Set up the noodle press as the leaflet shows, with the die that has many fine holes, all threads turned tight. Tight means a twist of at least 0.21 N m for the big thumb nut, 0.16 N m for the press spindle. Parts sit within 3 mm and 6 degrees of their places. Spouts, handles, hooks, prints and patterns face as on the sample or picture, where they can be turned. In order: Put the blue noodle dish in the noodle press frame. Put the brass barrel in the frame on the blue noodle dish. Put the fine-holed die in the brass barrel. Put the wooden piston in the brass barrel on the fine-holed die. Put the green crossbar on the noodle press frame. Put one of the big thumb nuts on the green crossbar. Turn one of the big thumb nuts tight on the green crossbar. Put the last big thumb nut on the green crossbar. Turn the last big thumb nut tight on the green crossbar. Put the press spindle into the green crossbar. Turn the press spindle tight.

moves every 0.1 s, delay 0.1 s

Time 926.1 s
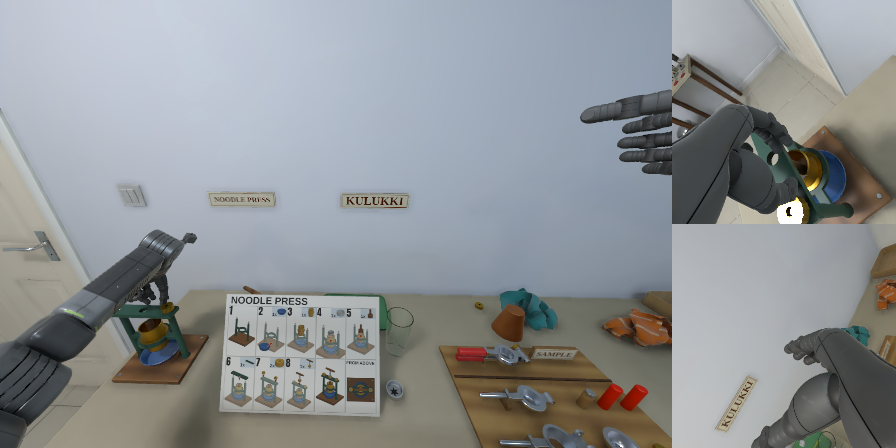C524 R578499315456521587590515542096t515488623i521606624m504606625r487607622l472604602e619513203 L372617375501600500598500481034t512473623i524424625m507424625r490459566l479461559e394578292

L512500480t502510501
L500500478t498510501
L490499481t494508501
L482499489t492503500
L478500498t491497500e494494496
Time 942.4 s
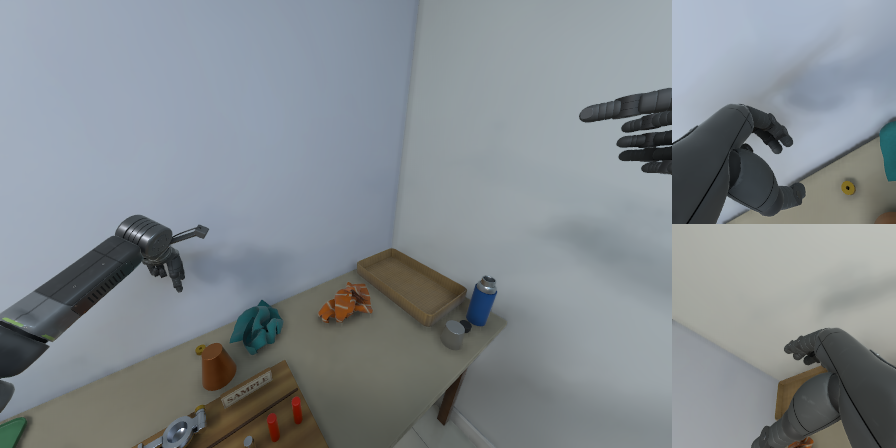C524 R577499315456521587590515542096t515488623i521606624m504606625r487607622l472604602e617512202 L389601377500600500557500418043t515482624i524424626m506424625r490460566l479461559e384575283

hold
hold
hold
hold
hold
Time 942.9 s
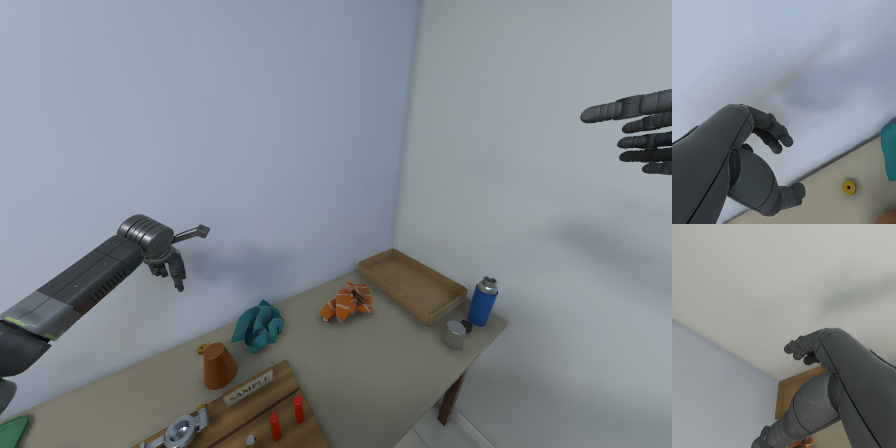C524 R578499315456521587590515542096t515488623i521606624m504606625r487607622l472604602e618512203 L390601377500600500557500418043t515482624i524424626m506424625r490460566l479461559e385575283

L500500500
L500505500
L501512500
L500520500
L500527500
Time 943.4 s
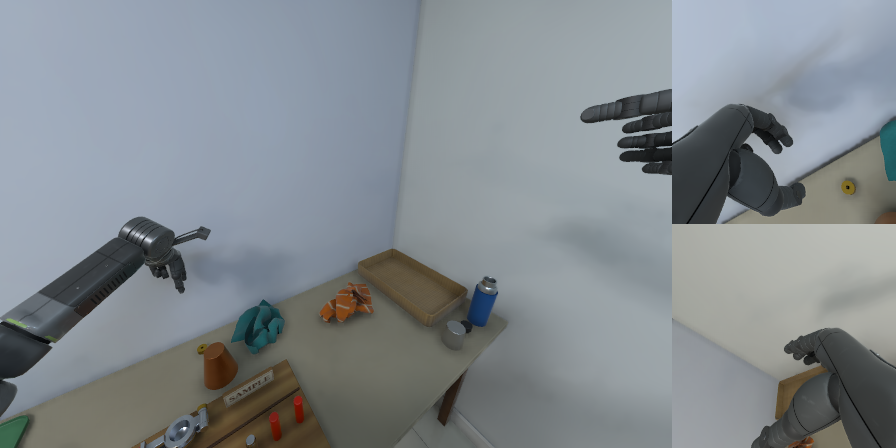C524 R578499315456521587590515542096t515488623i521606624m504606625r487607622l472604602e618512203 L390604377500600500557500418043t515482624i524424626m506424625r490460566l479461559e385576283

L500534500
L500541499
L500546499
L500549499
L500549500
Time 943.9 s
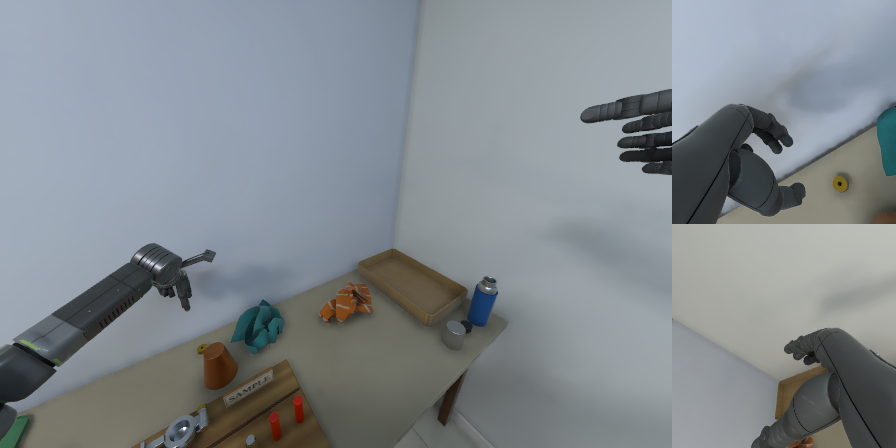C524 R578499315456521587590515542096t515488623i521606624m504606625r487607622l472604602e618512203 L390621377500600500557500418043t515482624i524424626m506424625r490460566l479461559e385583280

L500549500e504515497
L500546500500499500500
L500541499
L500533500
L499526500
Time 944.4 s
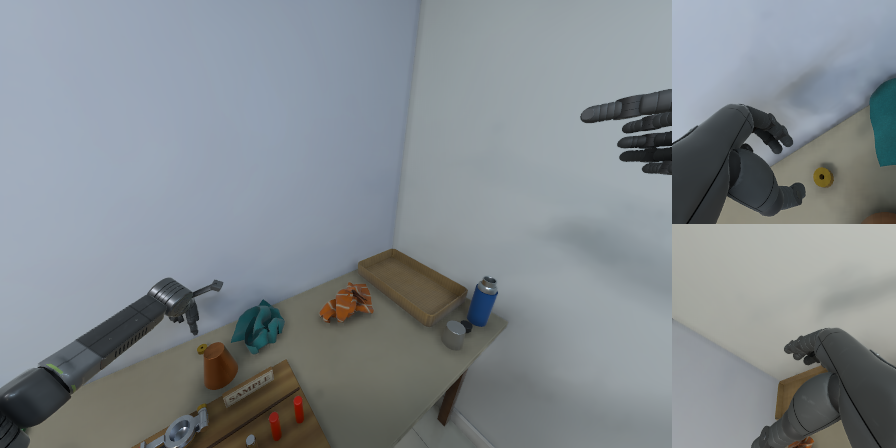C524 R578499315456521587590515542096t515488623i521606624m504606625r487607622l472604602e618512203 L389645377500600500558499418043t515482624i524424626m506424625r490460566l479461559e387591279

L500518500
L501512500
hold
L500501500
hold
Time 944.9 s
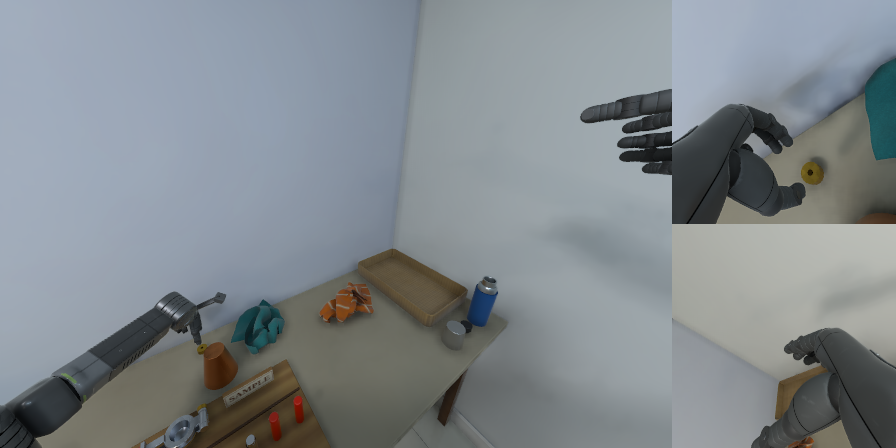C524 R578499315456521587590515542096t515488623i521606624m504606625r487607622l472604602e618512203 L389654377500600500558500419043t515482624i524424626m506424625r490460566l479461559e389595279

hold
L501505500
L501512500
L501521500
L500526500
L500527500
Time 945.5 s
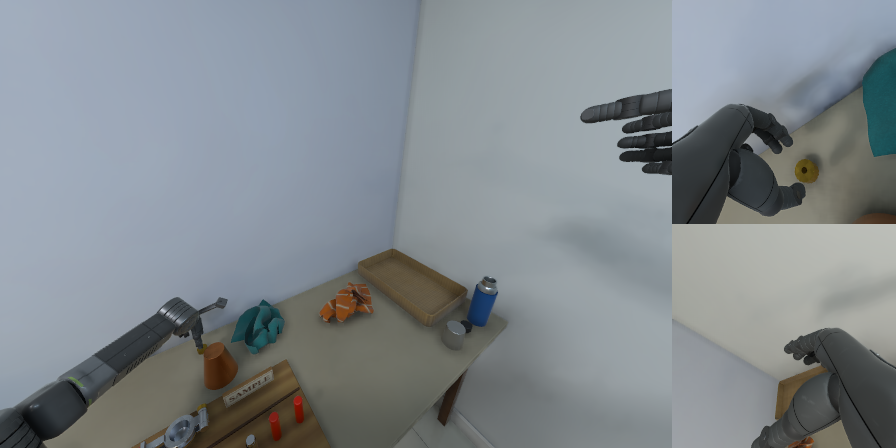C524 R578499315456521587590515542096t515488623i521606624m504606625r487607622l472604602e618512203 L389660377500600500558500418043t515482624i524424626m506424625r490460566l479461559e391597280

L500523500
L500516500501500501500
L500510500
L501504500
hold
